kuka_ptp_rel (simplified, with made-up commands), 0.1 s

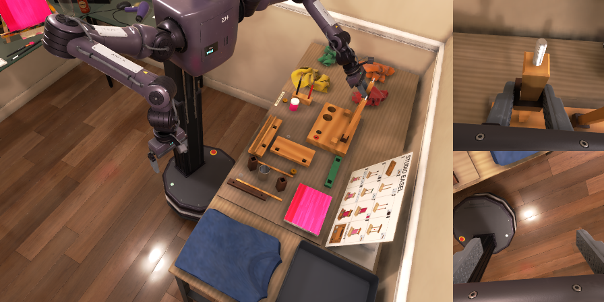R joints 12 118 -19 130 -67 18 125, 322 -400 1148, 0 0 -100, 0 -100 0, 110. L joints 68 81 -97 85 -16 -14 -78, 585 552 1027, 70 18 -69, 25 -97 0, 31. Torso joints 887. Base. Camera 865 -723 2000, -41 45 -80, 71 70 3

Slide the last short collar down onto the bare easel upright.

L: PTP_REL {A1 -2.25, A2 -2.16, A3 -0.83, A4 -2.67, A5 2.97, A6 0.51, A7 0.23}
L: GRIP(0.0)
